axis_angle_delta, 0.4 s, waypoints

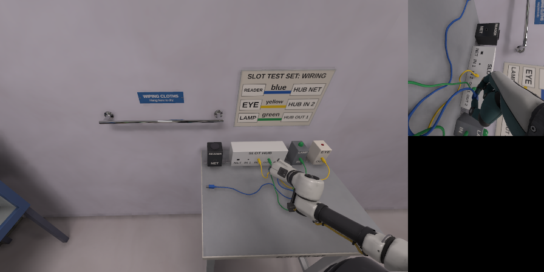R 413 -557 87, 40 -66 -64, 85 52 0, 4, tips 18 32 107, 18 57 111, 6 45 62, -10 43 56, -22 42 51. Base. Camera 73 -38 706, 73 -29 -62, -37 -93 0

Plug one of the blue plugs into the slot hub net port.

position: 4.1 6.0 -0.1; rotation: 0.01 -0.01 1.00 15.7; gripper: 0.0; thumb: 0.2 2.1 -1.3; index: 0.5 -2.4 -1.9; middle: 0.0 0.0 0.0; ring: 0.0 0.0 0.0; little: 0.0 0.0 0.0
base: 0.0 0.0 0.0
